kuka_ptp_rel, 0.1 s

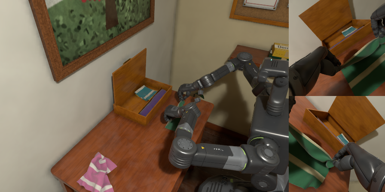R joints 118 57 -113 121 49 -55 70, 540 -207 77, 19 0 -98, 97 17 19, 0, tips 15 38 124, 21 50 126, 4 48 125, -12 47 122, -28 49 110. L joints 109 31 -100 116 46 -65 92, 528 7 93, 17 -20 -96, -96 17 -21, 0, tips 15 -35 124, 21 -47 124, 4 -45 125, -13 -47 121, -28 -49 109. Torso joints 182. Camera 237 894 982, 37 -69 -62, -88 -47 0

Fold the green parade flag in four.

R: PTP_REL {A1 -0.94, A2 1.08, A3 -0.01, A4 1.54, A5 -2.56, A6 0.20, A7 1.28}
L: PTP_REL {A1 -0.70, A2 0.23, A3 -0.33, A4 1.81, A5 -2.48, A6 -1.24, A7 1.53}
